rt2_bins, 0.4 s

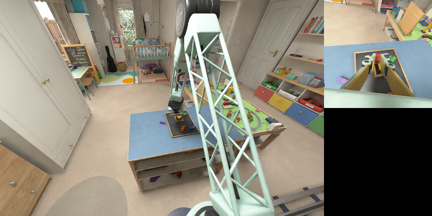R 867 -113 129, 62 -28 -74, -33 -94 8, 17. Camera 64 193 816, 77 -15 -62, -19 -98 0

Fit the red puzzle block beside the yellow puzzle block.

0 106 122 122 139 134 174 255
